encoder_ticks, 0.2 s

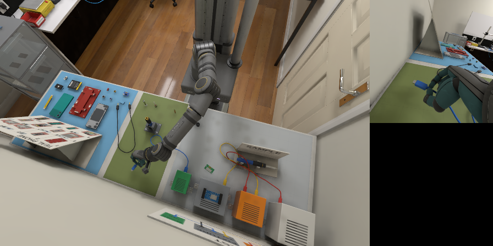R joints -24 72 -57 61 10 48 119, 653 -164 56, 49 -17 -85, -33 -94 0, 0, tips 15 32 90, 16 46 91, 5 37 53. Torso joints 502. Base. Camera 696 152 900, -34 -17 -92, -30 95 -7
1771,2867,1399,2744,2156,2595,3405,0,15,32,90,16,46,91,5,37,53,502,0,0,2048

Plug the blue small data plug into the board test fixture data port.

1612,2762,1365,2983,2140,2520,3395,0,16,39,87,17,40,88,5,37,54,502,0,0,2048
